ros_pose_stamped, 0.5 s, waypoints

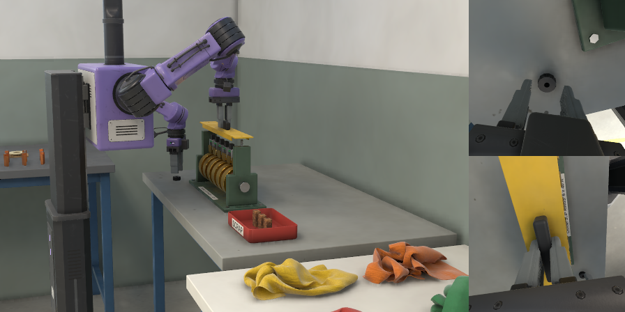R 419 11 1068, 0 0 -100, -100 7 0, 15. L 340 312 863, 0 0 -100, -56 -83 0, 44. Base. Camera -384 -2103 1356, 36 92 -17, 93 -37 0
right_pose: {position: {x: 0.4194, y: 0.0105, z: 1.0676}, orientation: {x: 0.683, y: -0.730, z: 0.000, w: 0.001}}
right_gripper: {position: 0.0152}
left_pose: {position: {x: 0.3398, y: 0.3118, z: 0.8635}, orientation: {x: -0.956, y: 0.293, z: 0.000, w: 0.001}}
left_gripper: {position: 0.0436}
base: {forward: 0.0000, left: 0.0000, turn_left: 0.000}

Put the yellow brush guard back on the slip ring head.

right_pose: {position: {x: 0.4186, y: 0.0108, z: 1.0596}, orientation: {x: 0.683, y: -0.730, z: 0.000, w: 0.000}}
right_gripper: {position: 0.0002}
left_pose: {position: {x: 0.3396, y: 0.3118, z: 0.8636}, orientation: {x: -0.956, y: 0.293, z: 0.000, w: 0.001}}
